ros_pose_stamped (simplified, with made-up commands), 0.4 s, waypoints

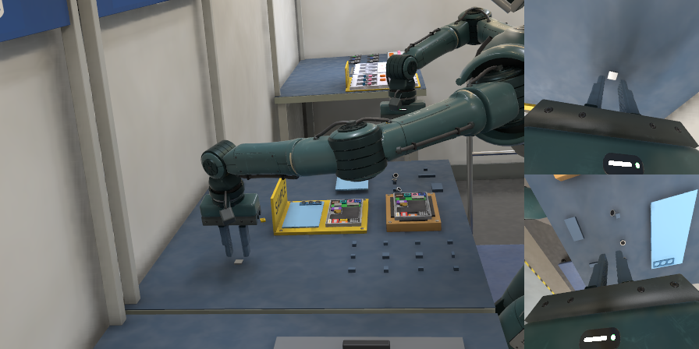R 380 -180 97, 0 0 -100, 94 34 0, 16. L 543 392 29, 6 -20 -98, 96 29 -1, 25. Base. Camera -207 1544 592, 49 -83 -29, -87 -48 -9
right_pose: {position: {x: 0.3795, y: -0.1798, z: 0.0969}, orientation: {x: -0.575, y: -0.818, z: -0.001, w: 0.002}}
right_gripper: {position: 0.0162}
left_pose: {position: {x: 0.5430, y: 0.3924, z: 0.0293}, orientation: {x: 0.593, y: 0.798, z: -0.065, w: 0.083}}
left_gripper: {position: 0.0250}
base: {forward: 0.0000, left: 0.0000, turn_left: 0.000}

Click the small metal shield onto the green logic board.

left_pose: {position: {x: 0.5432, y: 0.3913, z: 0.0150}, orientation: {x: 0.593, y: 0.799, z: -0.064, w: 0.083}}
base: {forward: 0.0001, left: -0.0001, turn_left: 0.000}
